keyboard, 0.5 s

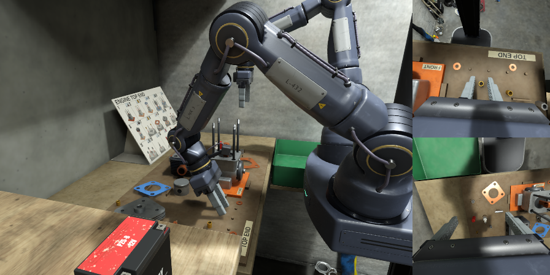R 149 192 1037, 0 100 0, -30 0 -95, 110. L 40 411 635, 46 88 -14, -29 0 -96, 28. Base. Camera 1242, 0 31 95, 100 1 0

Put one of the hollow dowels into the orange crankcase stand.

L> a1 f1 x28
